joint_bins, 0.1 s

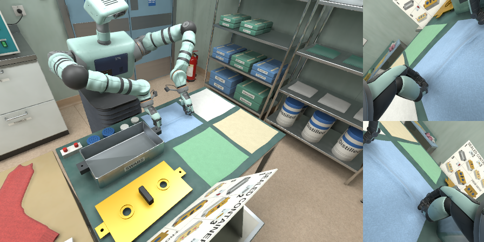R joints 114 32 -101 105 -145 83 -94, 513 24 852, 0 0 -100, 100 -1 0, 0, tips 11 49 95, 18 44 101, 3 54 101. L joints -54 147 50 117 65 -48 109, 515 223 854, 0 0 -100, -100 1 0, 0, tips 14 -44 97, 16 -49 102, 4 -64 104. Torso joints 170. Base. Camera 1127 -378 1517, -56 52 -65, 64 76 6

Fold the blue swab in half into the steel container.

128 128 128 127 128 128 128 26 128 130 128 128 127 128 128 126 128 128 128 128 127 128 128 127 0 128 128 130 128 129 128 128 129 128 128 128 128 128
